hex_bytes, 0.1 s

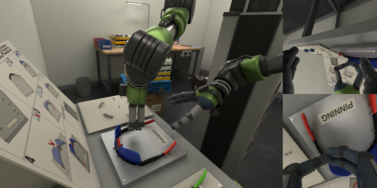R -14 280 359, -7 100 -7, 18 -6 -98, 0, tips 0 -4 128, 12 3 130, -12 5 131. L 124 265 432, -81 57 14, -13 6 -99, 126, tips 0 75 145, 12 -74 147, -12 -74 147. Base. Camera 313, 2 43 90, 100 -4 0

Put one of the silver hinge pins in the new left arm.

7F97FE7FE812806725FFF800800800800800800800800800800800800800800800000800800800800800800800800800800800800
